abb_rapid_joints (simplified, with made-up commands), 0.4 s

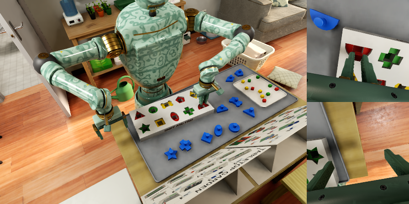R joints 151 74 -146 116 -110 91 -172, 439 -399 122, 0 0 -100, 1 -100 0, 110. L joints 103 27 -99 106 116 -98 104, 474 79 72, 0 0 -100, -9 -100 0, 16. Torso joints 218. Base. Camera 959 -399 789, -63 26 -73, 46 88 -9
T_ROB_R: MoveAbsJ [151.0,73.6,-145.7,115.7,-110.3,91.1,-172.5], v10, fine, tool0;
T_ROB_R: g_MoveTo 110.0;
T_ROB_L: MoveAbsJ [102.5,26.6,-98.6,106.3,116.4,-97.7,104.4], v10, fine, tool0;
T_ROB_L: g_MoveTo 15.5;
Set_torso [217.7];
Set_base [0.0,0.0,0.0];

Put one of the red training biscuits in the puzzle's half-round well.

T_ROB_L: MoveAbsJ [100.4,26.2,-99.4,105.2,113.4,-96.5,104.1], v50, fine, tool0;
T_ROB_L: g_MoveTo 14.3;
